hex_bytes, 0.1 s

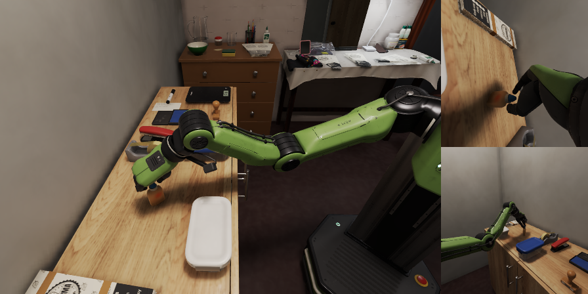R -194 448 397, -29 87 41, -81 0 -58, 15, tips 15 26 124, 15 68 125, 6 43 74, -10 40 66. Camera 1327, -2 64 77, 100 3 0

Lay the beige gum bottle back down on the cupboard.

800800800800800800E4F80281C8008017EF801800800800800800800
